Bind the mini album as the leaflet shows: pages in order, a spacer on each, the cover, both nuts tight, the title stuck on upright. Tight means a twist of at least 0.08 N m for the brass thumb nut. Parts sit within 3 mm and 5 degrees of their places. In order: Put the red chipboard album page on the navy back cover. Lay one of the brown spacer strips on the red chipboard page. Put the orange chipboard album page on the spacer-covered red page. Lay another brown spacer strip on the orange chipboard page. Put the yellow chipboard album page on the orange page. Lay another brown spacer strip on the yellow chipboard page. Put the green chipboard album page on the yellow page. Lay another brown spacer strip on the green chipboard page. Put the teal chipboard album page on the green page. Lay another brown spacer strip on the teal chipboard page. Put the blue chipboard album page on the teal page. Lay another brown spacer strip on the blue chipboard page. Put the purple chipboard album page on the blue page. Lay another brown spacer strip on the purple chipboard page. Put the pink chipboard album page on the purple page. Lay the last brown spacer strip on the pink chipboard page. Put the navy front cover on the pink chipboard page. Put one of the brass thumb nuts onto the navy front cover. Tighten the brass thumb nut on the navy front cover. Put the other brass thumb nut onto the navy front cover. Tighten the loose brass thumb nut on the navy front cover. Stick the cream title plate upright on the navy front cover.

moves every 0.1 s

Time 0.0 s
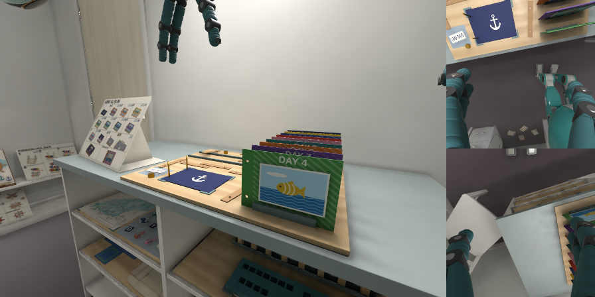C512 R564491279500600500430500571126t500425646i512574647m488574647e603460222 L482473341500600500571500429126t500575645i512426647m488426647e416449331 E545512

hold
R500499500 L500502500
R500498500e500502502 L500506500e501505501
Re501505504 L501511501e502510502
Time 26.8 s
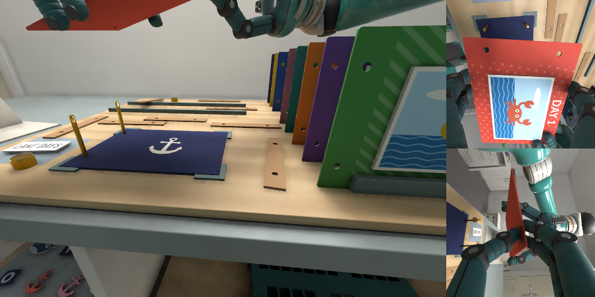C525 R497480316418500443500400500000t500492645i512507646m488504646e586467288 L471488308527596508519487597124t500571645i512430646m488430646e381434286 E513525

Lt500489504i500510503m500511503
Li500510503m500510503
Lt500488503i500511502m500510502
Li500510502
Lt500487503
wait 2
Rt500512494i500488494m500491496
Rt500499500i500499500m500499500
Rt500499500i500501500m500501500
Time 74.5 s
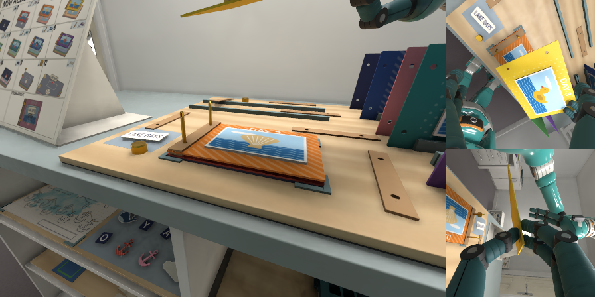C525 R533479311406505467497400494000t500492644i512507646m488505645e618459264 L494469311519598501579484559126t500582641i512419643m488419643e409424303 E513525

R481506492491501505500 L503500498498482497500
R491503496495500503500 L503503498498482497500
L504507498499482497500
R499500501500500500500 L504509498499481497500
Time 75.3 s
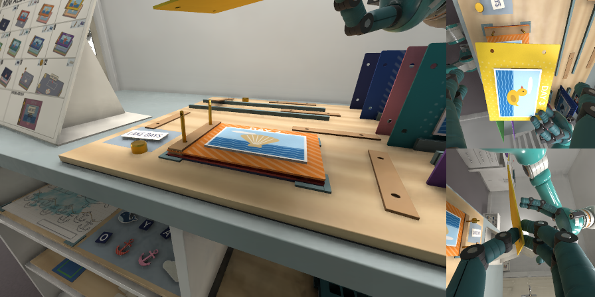C525 R529479310406500467500400500000t500492644i512507646m488505645e617462265 L497474309525596508542482589126t500582641i512419643m488419643e407422301 E513525

L501501499500498499500
L500500500
hold
L500501500500501501500
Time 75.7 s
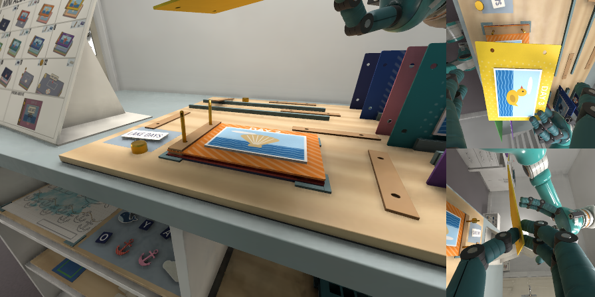C525 R529479310406500467500400500000t500492644i512507646m488505645e617462265 L497474309526596508541481589126t500582641i512419643m488419643e407423301 E513525

L503505499500500503500
L506510498500499505500e515494504
L508516498500499507500
L508521498501500507500
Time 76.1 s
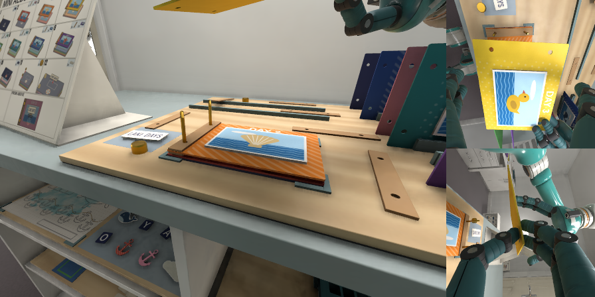C525 R529479310406500467500400500000t500492644i512507646m488505645e617462265 L500480308517598509542485589126t500582641i512419643m488419643e413421303 E513525

L506519499
L503513500500500501500
L501506501
hold
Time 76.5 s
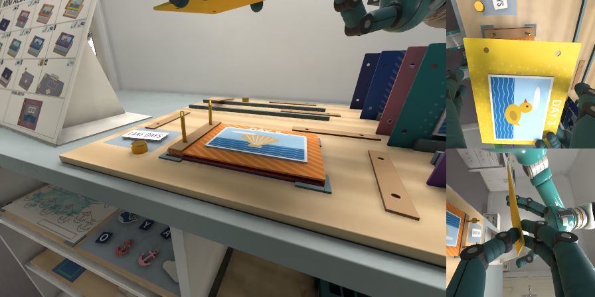C525 R529479310406500467500400500000t500492644i512507646m488505645e617462265 L501484308515598509543485589126t500582641i512419643m488419643e417422305 E513525

L500500500
hold
Lt500495503i500505503m500505503
Lt500494503
Lt500495503i500505503m500506503
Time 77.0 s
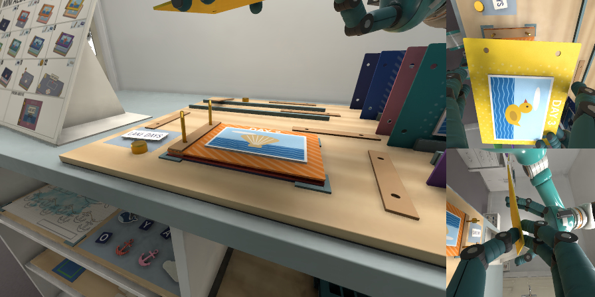C525 R529479310406500467500400500000t500492644i512507646m488505645e617462265 L501485308515598509543485589126t500578644i512423645m488423645e416422305 E513525

Lt500497502i500506502m500506502
Li500506501m500505501
Lt500497501m500505501
Lt500496500i500505500m500505500
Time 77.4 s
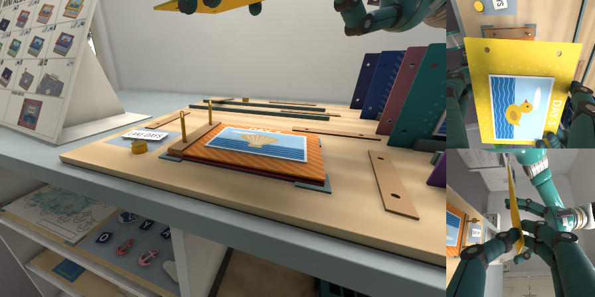C525 R529479310406500467500400500000t500492644i512507646m488505645e617462265 L501485308515598509543485589126t500574646i512429646m488430647e416422305 E513525

Lt500496500i500505500m500505500
Lt500499500i500502500m500499500
Rt500521488i500475485m500485493 Lt500496502i500503501m500502501
Lt500491503i500506502m500507502
Lt500487504i500510503m500510503
hold
Lt500488503i500511502m500510502
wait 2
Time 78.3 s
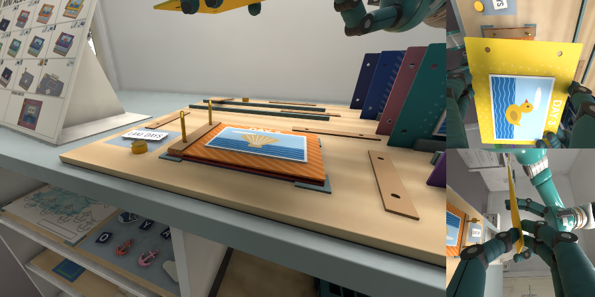C525 R529479310406500467500400500000t500491645i512507646m488506646e617462265 L501485308515598509543485589122t500572646i512432646m488432647e416422305 E513525

hold
Rt500517492i500481490m500489495
Rt500506497i500493497m500496498
Rt500499500i500501500m500501500
Rt500498500i500502500m500502500
Rt500497500i500503500m500503500
Rt500496500i500504500m500504500
Rt500487500i500512500m500513500
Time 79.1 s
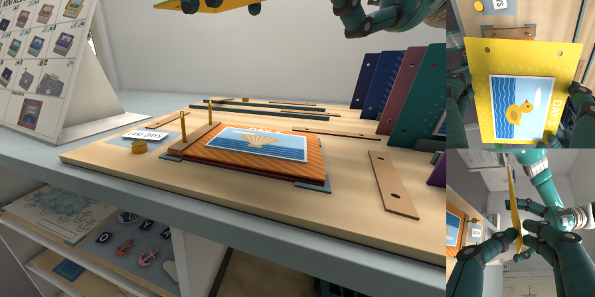C525 R529479310406500467500400500007t500486645i512512646m488510646e617462265 L501485308515598509543485589122t500572646i512433646m488432647e416422305 E513525

hold
Rt500493501m500510501
hold
hold
Ri500501500
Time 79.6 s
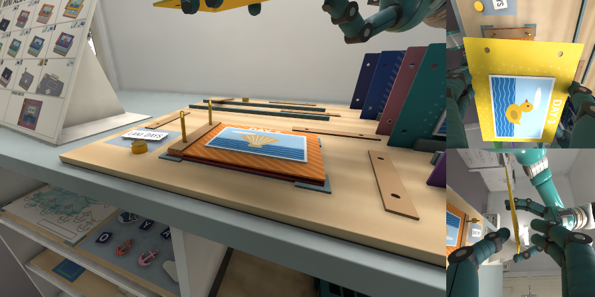C525 R529479310406500467500400500027t500477646i512522646m488522647e617462265 L501485308515598509543485589122t500572646i512433646m488432647e416422305 E513525

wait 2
R501500500
R508499502
R516497505
R525495508501500499500 L501501500
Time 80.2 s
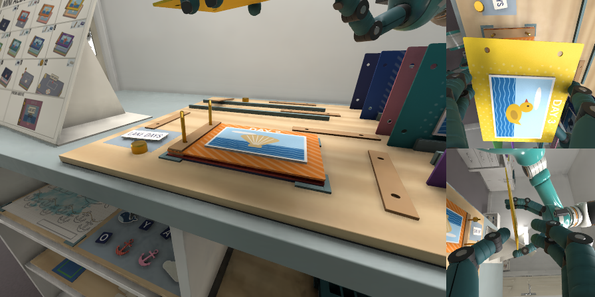C525 R534479311406500467500400500027t500477646i512522646m488522647e618461265 L501485308515598509543485589122t500572646i512433646m488432647e416422305 E513525

R531494508503500498500 L501504500499499501500
R529493503508500497500e505489493 L502517499498498503500
R524493497512499495500 L504531498497497505500
R521493493515499493500 L506542498495496507500
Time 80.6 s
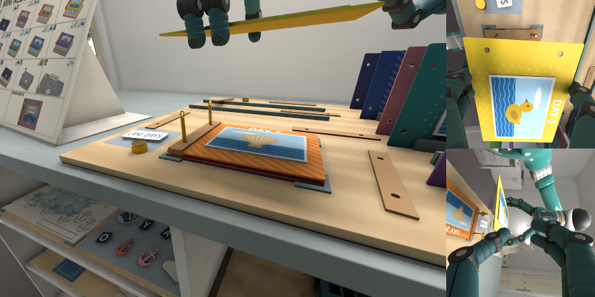C525 R545476312406511468494401486027t500477646i512522646m488522647e620457261 L502494308510599506540491591122t500572646i512433646m488432647e421424308 E513525

R519493491516499493500 L507545498495495508500e529514514
R519493491516499493500 L505539498496496507500e525511510
R518494492516499493500 L504526499497497505500
R514495493513499495500 L502513499
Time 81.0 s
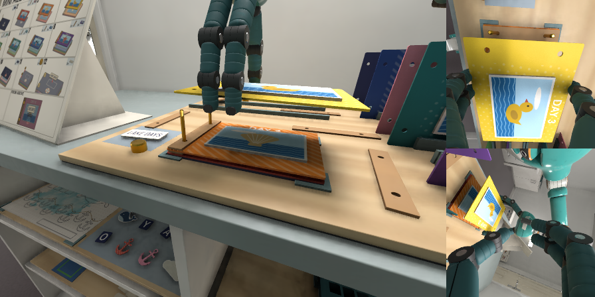C525 R553473308408528471484409463027t500477646i512522646m488522647e624451254 L504508307500600500536500593122t500572646i512433646m488432647e431429313 E513525

R509496495508499496500
R505498497504499498500
hold
hold
hold
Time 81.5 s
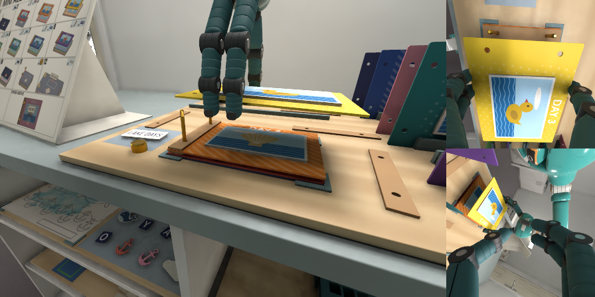C525 R555473307409531472482411458027t500477646i512522646m488522647e625450251 L504509307500600500536500593122t500572646i512433646m488432647e431430313 E513525

L495503501499500499500
L489506503499500498500
L488506503500500498500
L491505502500500498500
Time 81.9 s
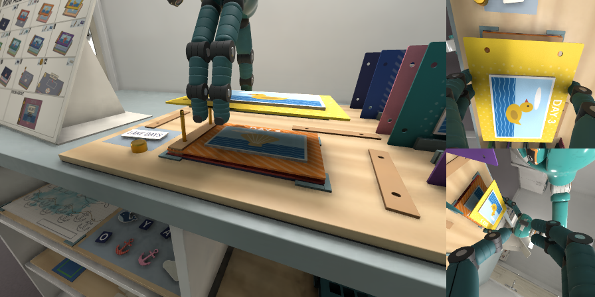C525 R555473307409531472482411458027t500477646i512522646m488522647e625450251 L501510308502600500535500593122t500572646i512433646m488432647e427431313 E513525

L496504501
L499504501
L500504500
L500506500
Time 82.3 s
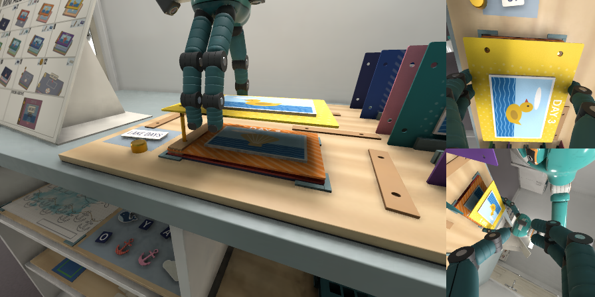C525 R555473307409531472482411458027t500477646i512522646m488522647e625450251 L500512308503600499535500594122t500572646i512433646m488432647e425432313 E513525

L500509500i500511503m500508502
L500513500
L500515499
L500514500
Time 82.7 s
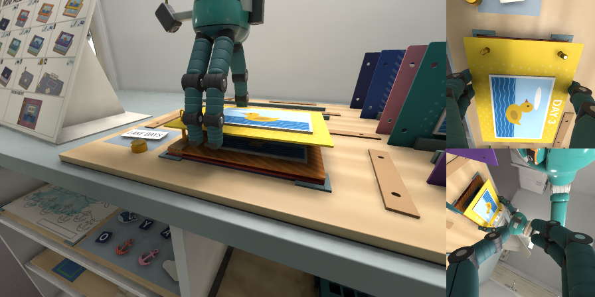C525 R555473307409531472482411458027t500477646i512522646m488522647e625450251 L500517308503600499536500593122t500572646i512433646m488432647e426435314 E513525

L500514500
L500513500
L500508500
hold
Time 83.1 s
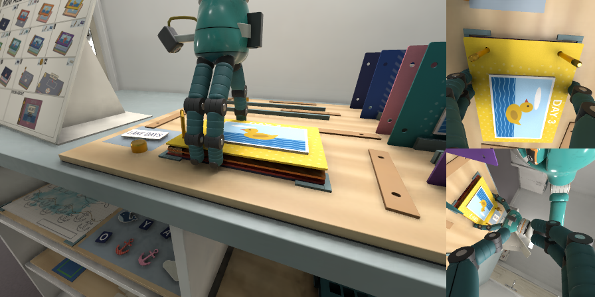C525 R555473307409531472482411458027t500477646i512522646m488522647e625450251 L500522308503600499535500593123t500572646i512432646m488432647e427438315 E513525

hold
Lt500491503i500508503m500506502
Lt500497501i500503501m500502501
Lt500501500i500499500m500499500
Lt500502500i500498500m500498500
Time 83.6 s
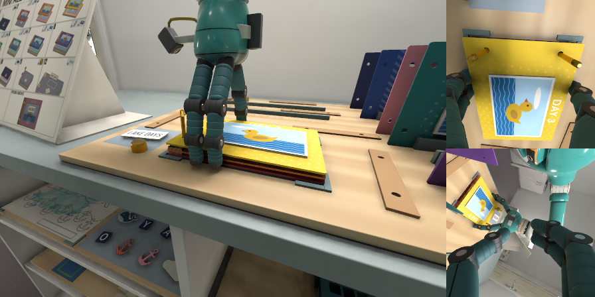C525 R555473307409531472482411458027t500477646i512522646m488522647e625450251 L500522308503600499535500593126t500574645i512431646m488430646e427438315 E513525

Lt500503500i500497500m500497500
Lt500504499i500496500m500496500
Lt500507497i500491497m500492497
Lt500505497
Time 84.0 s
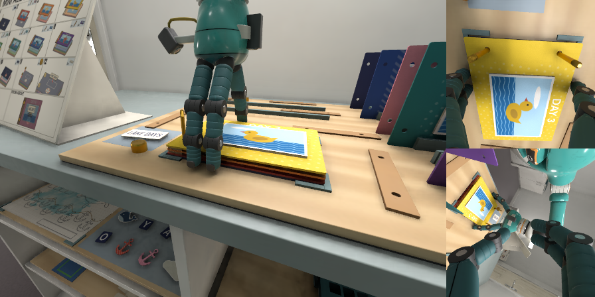C525 R555473307409531472482411458027t500477646i512522646m488522647e625450251 L500522308503600499535499593126t500579644i512423645m488424645e427438315 E513525

hold
Li500498499
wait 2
L500499500
L500494500t500499500
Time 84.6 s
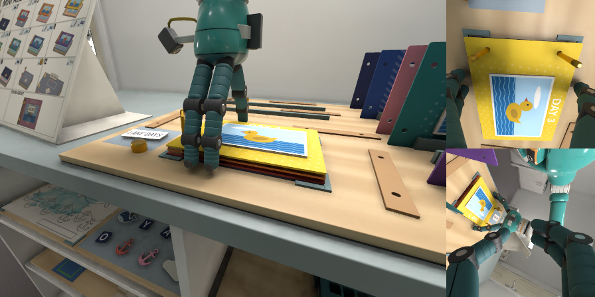C525 R555473307409531472482411458027t500477646i512522646m488522647e625450251 L500522308503600499535500593126t500581642i512421644m488421643e427438315 E513525

L500486500
L500472500e496483493
L500461499
L500463500
